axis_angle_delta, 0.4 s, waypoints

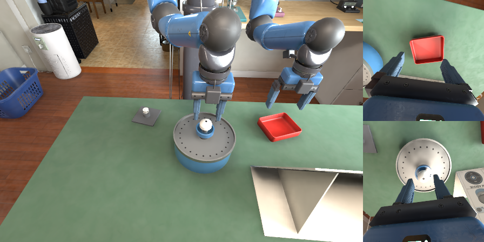R 553 14 166, 0 0 -100, 0 100 0, 50. L 446 281 121, 0 0 -100, 0 100 0, 94. Base. Camera 915 -42 524, -68 -3 -73, -5 100 1

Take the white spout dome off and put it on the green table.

right position: 0.1 0.1 -3.5; rotation: 0.99 -0.16 0.00 0.2
left position: 0.0 0.0 0.0
base: 0.0 0.0 0.0
